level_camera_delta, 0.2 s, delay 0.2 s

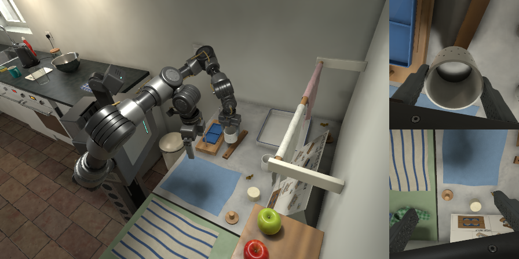R -87 630 629, 0 100 0, 29 0 96, 110. L 69 894 958, 0 100 0, 89 0 -46, 71. Base. Camera 1026, -10 66 75, 99 14 0

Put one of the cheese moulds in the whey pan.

R500500500500500500500 L427495545500501501497
